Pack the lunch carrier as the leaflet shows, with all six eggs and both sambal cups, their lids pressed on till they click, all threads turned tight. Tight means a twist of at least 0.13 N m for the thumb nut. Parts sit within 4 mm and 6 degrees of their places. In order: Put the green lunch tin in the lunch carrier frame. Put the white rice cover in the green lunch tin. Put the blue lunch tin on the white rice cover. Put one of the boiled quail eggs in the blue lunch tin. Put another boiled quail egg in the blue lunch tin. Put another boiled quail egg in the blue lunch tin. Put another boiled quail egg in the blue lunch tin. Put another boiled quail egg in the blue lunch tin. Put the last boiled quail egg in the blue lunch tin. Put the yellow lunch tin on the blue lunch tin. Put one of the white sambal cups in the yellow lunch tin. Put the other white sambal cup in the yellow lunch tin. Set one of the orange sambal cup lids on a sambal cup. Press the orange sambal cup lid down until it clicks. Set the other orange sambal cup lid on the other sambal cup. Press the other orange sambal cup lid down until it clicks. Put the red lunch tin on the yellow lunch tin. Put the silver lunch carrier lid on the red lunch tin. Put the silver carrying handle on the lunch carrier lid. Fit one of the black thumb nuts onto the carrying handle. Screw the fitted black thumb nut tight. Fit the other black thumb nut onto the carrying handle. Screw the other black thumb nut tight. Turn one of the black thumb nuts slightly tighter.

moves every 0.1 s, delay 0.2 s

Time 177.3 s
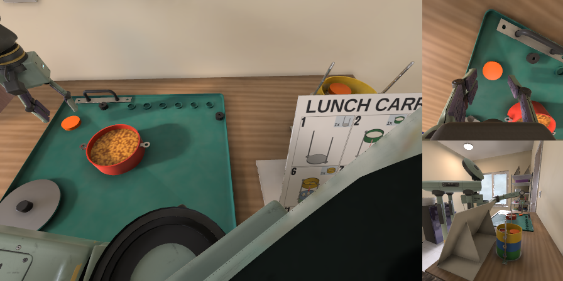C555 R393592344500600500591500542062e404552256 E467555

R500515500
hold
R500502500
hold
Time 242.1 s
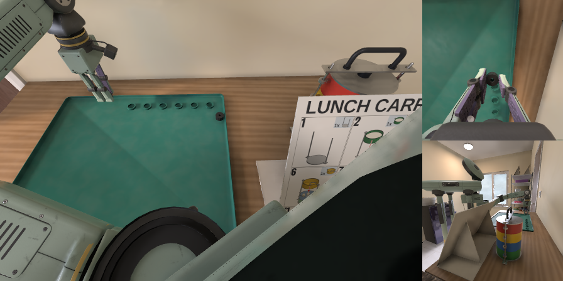C555 R424590360499600501499499600025e409548273 E467555

R553484491
R553484491500499499500
R553484492500499499500
R552484492
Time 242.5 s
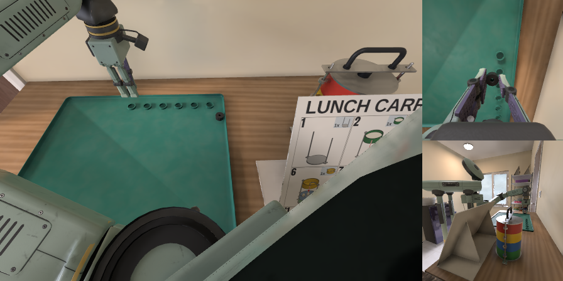C555 R446583356499600500498500600025e412542275 E467555

R552484492499499499500
R553484492e515490521
R552484492500499500500e516496526
R552485492500499500500
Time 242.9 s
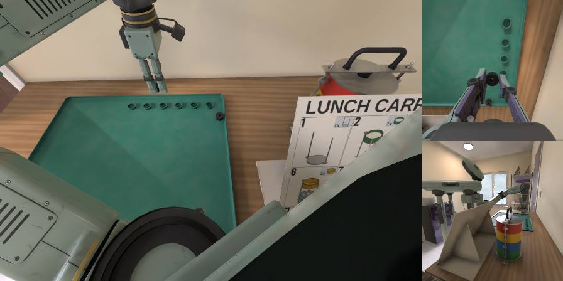C555 R466577353500600500497500600025e417535281 E467555

R552484492e520493527
R551484492500499499500e522496530
R552484492e525495529
R552485492499499499500e529497531
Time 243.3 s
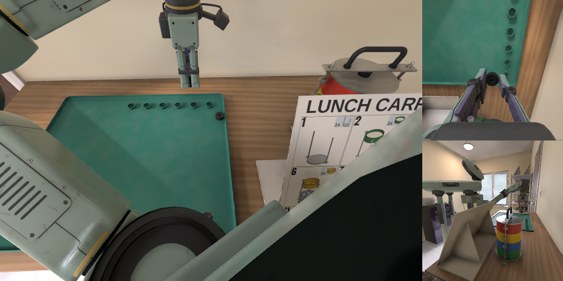C555 R491569349499600500495500600025e425532292 E467555

R552484492500499500500e532494529
R552484492500499500500e535495529
R552484491e538496528
R551485492500499499500e539492522
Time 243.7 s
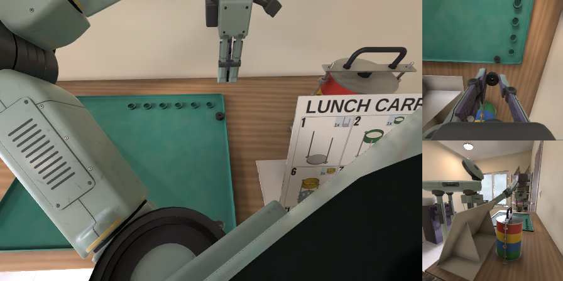C555 R513563346500600500494500600025e438530305 E467555

R552485492e542493521
R553484492500499499500e546496521
R553484492e548494517
R549485492500499500500e546496514
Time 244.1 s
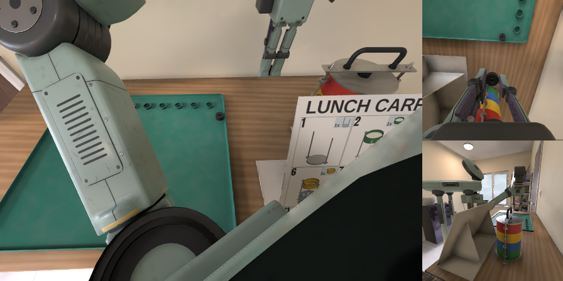C555 R535556342500600500492500600025e455527315 E467555

R542487492e543501513
R530492495501499499500e530502508
R518495498
R508497499
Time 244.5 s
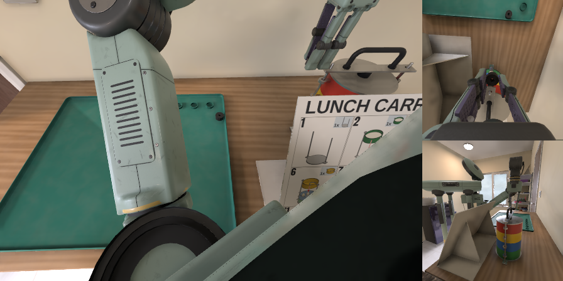C555 R555550339500600499491501600025e475525322 E467555

R503499499
hold
hold
hold
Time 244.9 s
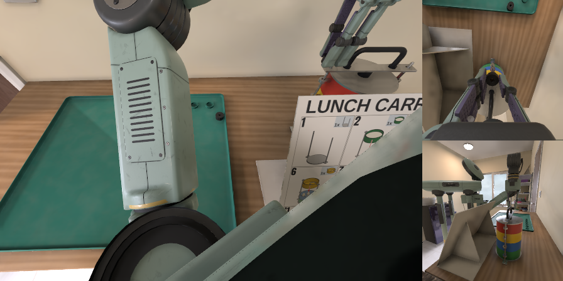C555 R560548338500600500491500600025e479525323 E467555

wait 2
R504499501
R507499501
R508499501
R506500501500499500500
hold
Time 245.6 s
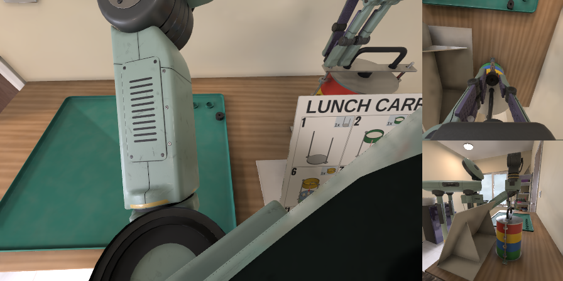C555 R562548338501600500491500600025e481525323 E467555

hold
hold
R501501500
R501503500
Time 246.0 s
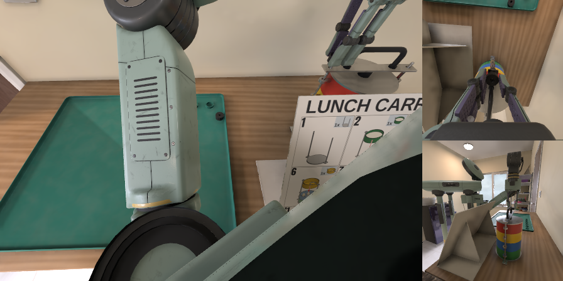C555 R563548338500600500490500599025e483525323 E467555

R500505500
R500506500
R500506500500501501500
R500504500
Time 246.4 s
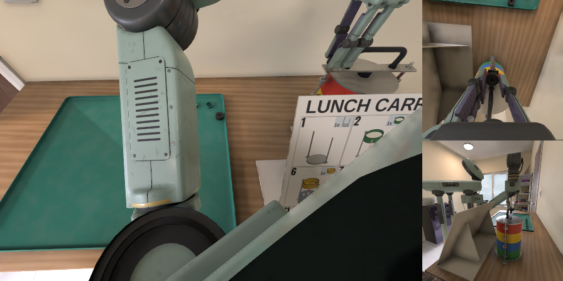C555 R564549338501600500490500599025e482525323 E467555

hold
R500500500
hold
hold
hold
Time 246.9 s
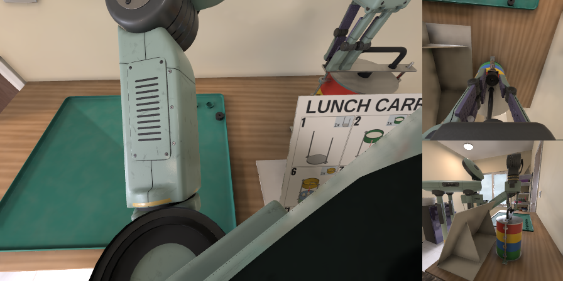C555 R564550338500600500491500600025e483525323 E467555

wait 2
R500500500500521500505
R500500500500543499500
R500500500500552499500
R500500500500553500500e505511507
R500500500500553500500e502503502
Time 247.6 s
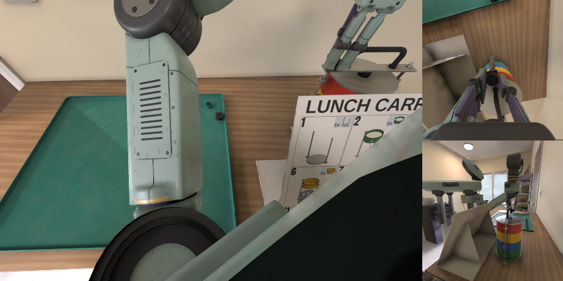C555 R564550338500600500530500595025e483528325 E467555

R500500500500546500510e500498499
R500500500500509500506
R500500500500469500500
R500500500500448500500
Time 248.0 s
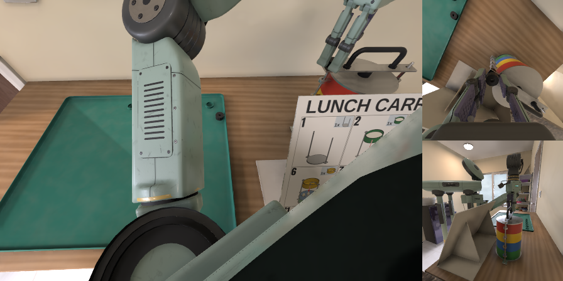C555 R564550338500600500582500557031e484531327 E467555

R499500500500444500500e496489493
R499500500500444500500e498495496
R500500500500445500500e499499499
R500499500500444500500e500500500
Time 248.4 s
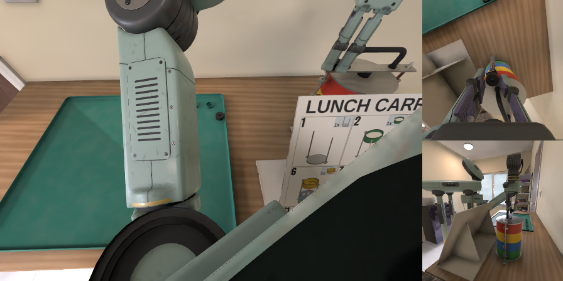C555 R564551338500600500533500594031e482526323 E467555

R500500500500451500489e500501501
R500500500500490500500
R500500500500531500500
R500500500500552500500
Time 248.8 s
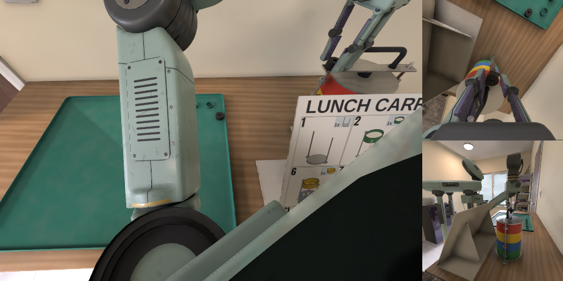C555 R564550338500600500454500589031e482525323 E467555

R501501500500556500500e506514509
R501500500500556500500e503506504
R500500500500556500500e502501501
R500500500500556500500e500499499
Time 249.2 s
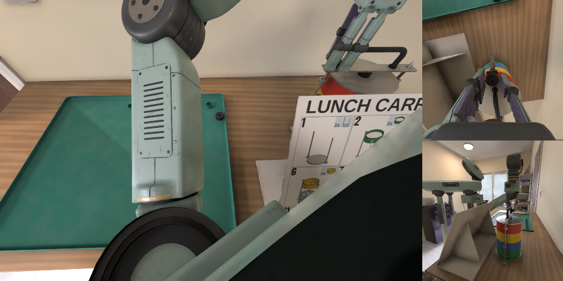C555 R564550338500600500516500599030e484531327 E467555

R500500501500548500506e500497498
R500500501500511500500
R500500501500470500500
R499500500500449500500
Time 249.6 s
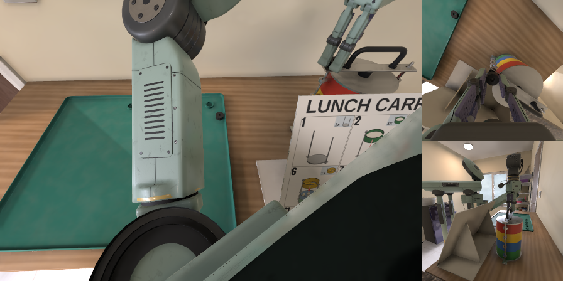C555 R564550338500600499580500560025e485531327 E467555

R499500499500445500500e495489493
R500500500500443500500e498494496
R500500501500444500500e500499499
R500500500500444500500e500501500
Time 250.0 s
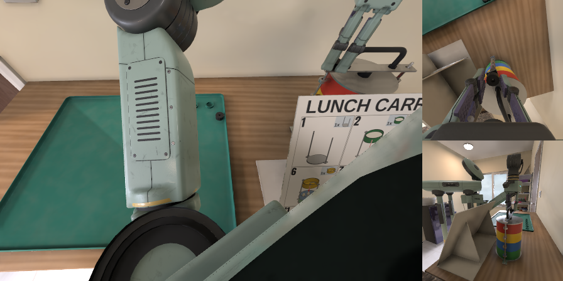C555 R564551338500600500524500597031e482526323 E467555

R500500500500451500489e500501501
R500500500500488500500
R500500500500530500500
R500500500500552500500
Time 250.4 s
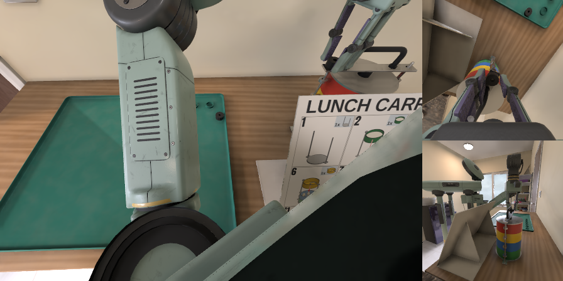C555 R564550338500600500455500589027e482525323 E467555

R500500500500556500500e506514509
R500500500500557500500e503507504
R500500500500557500500e501501501
R500500500500557500500e501499500
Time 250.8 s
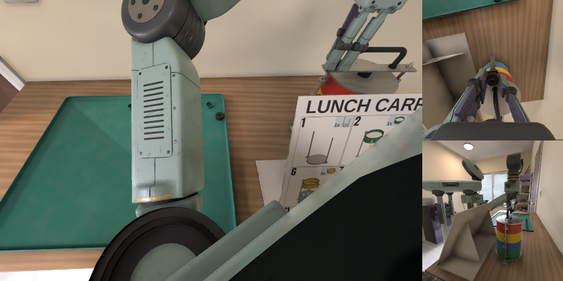C555 R564550338500600500525500597025e484531327 E467555

R500500500500553500500e500500500
R500500500500534500500
hold
R500500500500503500500
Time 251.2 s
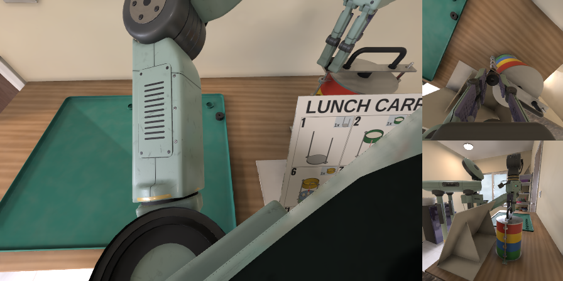C555 R564551338500600500585500553025e484531327 E467555

hold
hold
R500500500500477500510
R500500500500454500505
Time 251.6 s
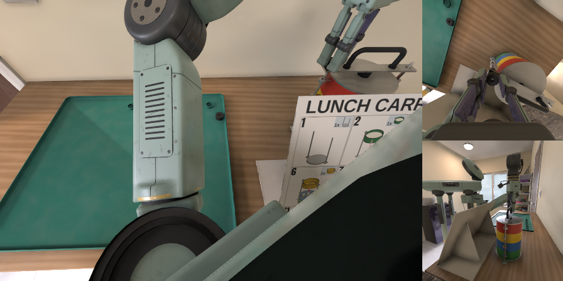C555 R564551338500600500588500548025e485532327 E467555

R500500500500444500500
R500500500500443500500e496488492
R500500500500443500500e498494496
R500500501500444500500e499499499
